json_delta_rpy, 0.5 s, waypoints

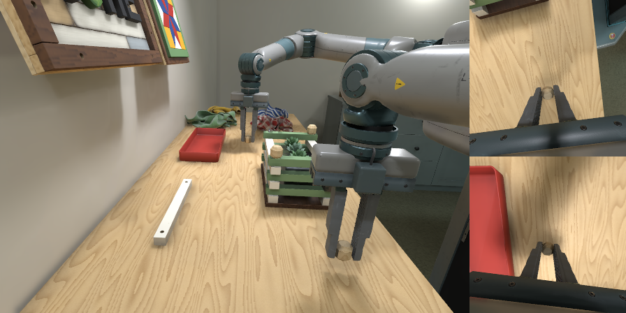R 616 -287 846, -1 0 -100, -98 17 1, 25. L 474 304 845, -1 0 -100, -99 10 1, 27. Base. Camera 644 652 1127, 2 -94 -35, -100 -3 3

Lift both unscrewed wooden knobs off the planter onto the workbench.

{"right": {"position": {"x": -0.4, "y": -0.2, "z": -30.5}, "rotation": {"roll": 0.0, "pitch": -0.3, "yaw": -2.4}, "grip": 0.00}, "left": {"position": {"x": -0.5, "y": -0.1, "z": -30.1}, "rotation": {"roll": 0.0, "pitch": -0.4, "yaw": -2.5}, "grip": 0.00}}
